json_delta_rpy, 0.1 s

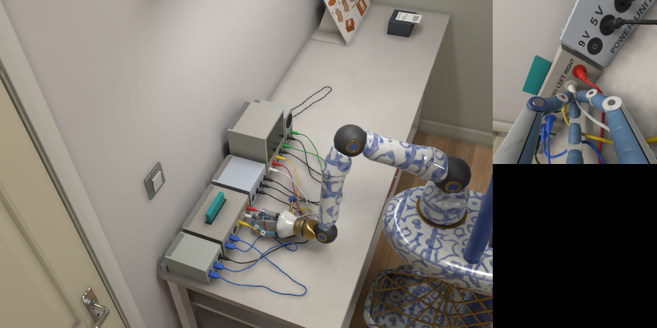R 623 231 864, 98 1 -17, -17 0 -98, 7, tips 0 -11 147, 11 6 147, -10 6 147. Base. Camera 68 1230 2287, 35 -61 -71, -90 -43 -8

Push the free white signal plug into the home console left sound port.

{"arm": {"position": {"x": 1.3, "y": 0.7, "z": 1.6}, "grip": 0.00, "thumb": {"thumb_x": 0.0, "thumb_y": 6.0, "thumb_z": -3.0}, "index": {"index_x": -7.5, "index_y": -4.2, "index_z": -4.9}, "middle": {"middle_x": 8.1, "middle_y": -3.7, "middle_z": -4.0}}}
